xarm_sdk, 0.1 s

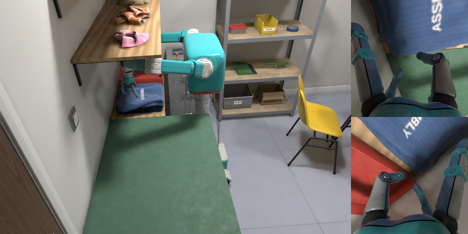R 501 -95 221, 20 1 -98, 98 0 20, 28, tips 0 -21 123, 96 0 109, 0 21 123, -96 0 109. L 520 171 185, 9 1 -100, -77 -63 -7, 43, tips 0 28 123, 96 0 109, 0 -28 123, -94 0 111. Base. Camera 230 1699 1112, -1 -80 -61, -100 4 -4
right.set_servo_cartesian([501.2, -95.0, 220.9, 168.4, -0.3, 90.1])
right.set_gripper_position(191)
right.move_thumb(0.0, -20.8, 123.3)
right.move_index(96.3, 0.0, 108.5)
right.move_middle(0.0, 20.9, 123.4)
right.move_ring(-96.2, 0.0, 108.6)
left.set_servo_cartesian([520.2, 170.6, 184.6, -176.0, -2.9, -51.1])
left.set_gripper_position(291)
left.move_thumb(0.0, 28.5, 123.5)
left.move_index(96.0, 0.0, 108.8)
left.move_middle(0.0, -28.1, 123.1)
left.move_ring(-93.8, 0.0, 110.7)
base.move(0.0, 0.0, 0.0)

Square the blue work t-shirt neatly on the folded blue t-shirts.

right.set_servo_cartesian([501.1, -95.2, 221.0, 168.4, -0.3, 90.0])
right.set_gripper_position(189)
right.move_thumb(0.0, -21.2, 123.5)
right.move_index(96.6, 0.0, 108.4)
right.move_middle(0.0, 20.8, 123.4)
right.move_ring(-96.6, 0.0, 108.1)
left.set_servo_cartesian([525.1, 171.7, 173.1, -177.4, -2.8, -42.0])
left.set_gripper_position(292)
left.move_thumb(0.0, 28.6, 123.5)
left.move_index(96.3, 0.0, 108.6)
left.move_middle(0.0, -28.2, 123.0)
left.move_ring(-96.4, 0.0, 108.2)
